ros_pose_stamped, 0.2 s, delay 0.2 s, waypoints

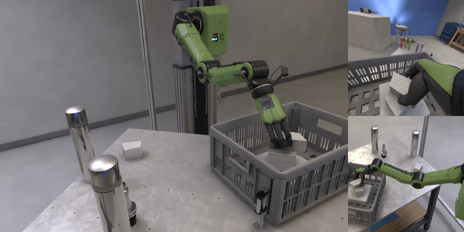R 771 -206 155, 21 35 -91, 79 -62 -5, 48, tips 15 15 125, 21 78 126, 4 77 125, -13 77 121. Camera 1217 -765 529, -84 37 -40, 43 90 -7
pose: {position: {x: 0.7711, y: -0.2059, z: 0.1546}, orientation: {x: -0.882, y: -0.423, z: -0.175, w: 0.114}}
gripper: {position: 0.0479}
thumb: {thumb_x: 0.0149, thumb_y: 0.0150, thumb_z: 0.1248}
index: {index_x: 0.0209, index_y: 0.0784, index_z: 0.1256}
middle: {middle_x: 0.0039, middle_y: 0.0773, middle_z: 0.1252}
ring: {ring_x: -0.0127, ring_y: 0.0767, ring_z: 0.1211}

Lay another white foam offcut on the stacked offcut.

pose: {position: {x: 0.7711, y: -0.2060, z: 0.1525}, orientation: {x: -0.882, y: -0.423, z: -0.175, w: 0.114}}
gripper: {position: 0.0554}
thumb: {thumb_x: 0.0149, thumb_y: 0.0105, thumb_z: 0.1248}
index: {index_x: 0.0209, index_y: 0.0827, index_z: 0.1256}
middle: {middle_x: 0.0039, middle_y: 0.0816, middle_z: 0.1251}
ring: {ring_x: -0.0128, ring_y: 0.0809, ring_z: 0.1211}
